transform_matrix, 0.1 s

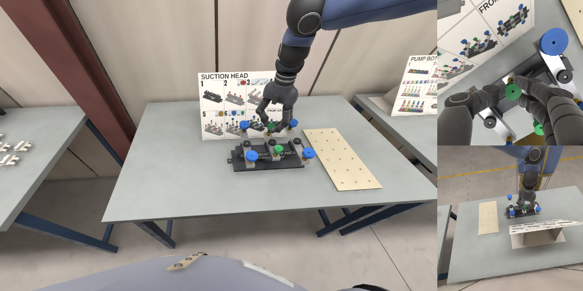R 634 -119 156, 0 -1 -100, -44 -90 1, 10, tips 0 -16 175, 15 15 177, -15 18 178. Base. Camera 133 7 578, 65 11 -76, 16 -99 0
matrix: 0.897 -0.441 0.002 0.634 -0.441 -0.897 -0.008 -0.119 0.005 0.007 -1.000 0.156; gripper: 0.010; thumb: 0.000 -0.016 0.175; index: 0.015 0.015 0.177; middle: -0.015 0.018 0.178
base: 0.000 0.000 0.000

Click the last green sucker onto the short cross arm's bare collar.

matrix: 0.897 -0.441 0.002 0.634 -0.441 -0.897 -0.009 -0.118 0.006 0.007 -1.000 0.151; gripper: 0.000; thumb: 0.000 0.004 0.166; index: 0.015 0.001 0.171; middle: -0.015 -0.002 0.170
